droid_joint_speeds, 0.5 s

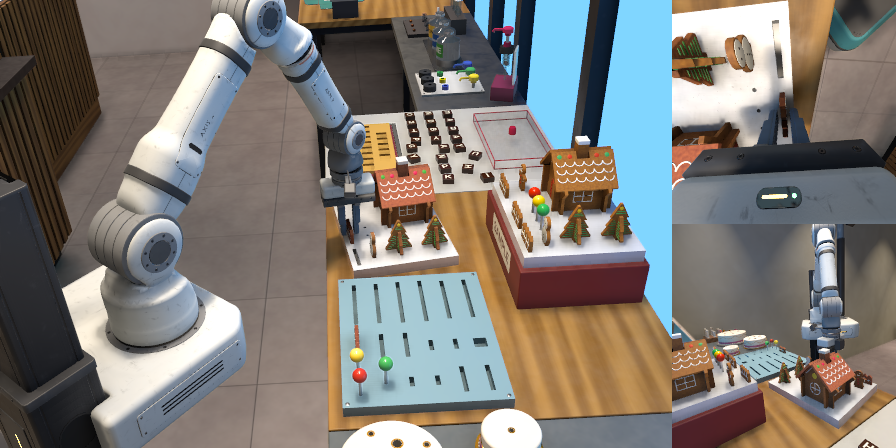R joints 0 41 109 0 30 -49, 570 -3 26, 0 0 -100, -75 66 0, 17. Torso joints 506. Base. Camera -428 -853 874, 63 56 -54, 64 -77 -6

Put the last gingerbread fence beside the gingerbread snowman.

[0.14, -0.43, 0.23, 0.00, 0.19, -0.10, 0.79, -0.001, 0.000, 0.000, 0.000]
